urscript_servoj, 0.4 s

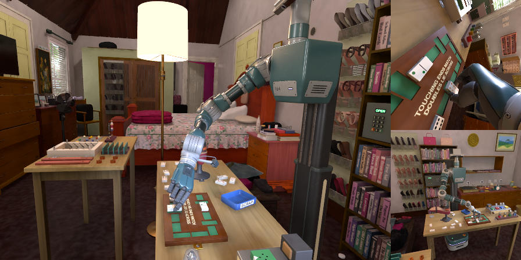R joints 48 23 -84 81 38 -32 -19, 542 73 837, 42 -7 -91, 16 99 -1, 11, tips 15 28 124, 16 63 125, 6 44 64, -10 42 57, -22 41 52. Torso joints 836. Base. Camera 698 767 1217, -29 -94 -17, -96 29 3
servoj([0.8312, 0.3956, -1.4669, 1.4204, 0.6703, -0.5629, -0.3244])
rq_move(227)
set_thumb([0.015, 0.028, 0.124])
set_index([0.016, 0.063, 0.125])
set_middle([0.006, 0.044, 0.064])
set_ring([-0.010, 0.042, 0.057])
set_little([-0.022, 0.041, 0.052])
set_torso([0.836])
set_base([0.000, 0.000, 0.0000])

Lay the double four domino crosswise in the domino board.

servoj([0.8244, 0.3889, -1.4694, 1.4028, 0.6685, -0.5494, -0.3292])
rq_move(255)
set_thumb([0.016, 0.034, 0.122])
set_index([0.016, 0.057, 0.124])
set_middle([0.006, 0.045, 0.065])
set_ring([-0.011, 0.043, 0.057])
set_little([-0.021, 0.041, 0.052])
set_base([0.000, 0.000, 0.0002])
